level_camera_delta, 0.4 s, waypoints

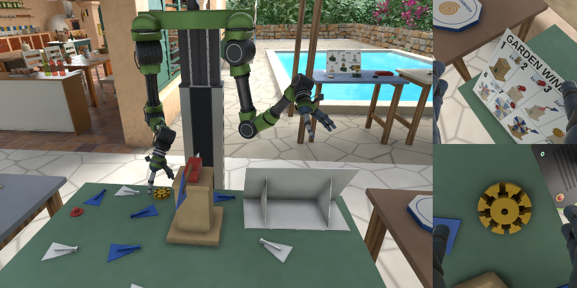R -279 732 1076, 0 100 0, 53 0 85, 126, tips 0 -74 146, 12 73 147, -12 73 147. L 414 437 998, 44 68 -59, -76 -6 -64, 126, tips 0 75 145, 12 -74 147, -12 -74 147. Base. Camera 797, -1 44 90, 100 2 0

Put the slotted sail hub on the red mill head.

R498545500500501500470t500519499i500481499m500480499 L500500500500500500500 B500500500
